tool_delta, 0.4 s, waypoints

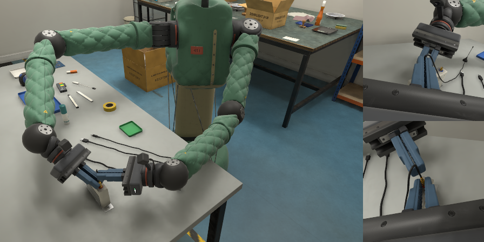R -237 598 527, 77 58 -27, -33 -1 -95, 8. L -218 563 524, -100 5 2, 2 0 100, 2. Camera 689, 1 57 82, 100 -2 0

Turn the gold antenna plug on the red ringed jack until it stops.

R500500500494500505515 L500498500500501501502
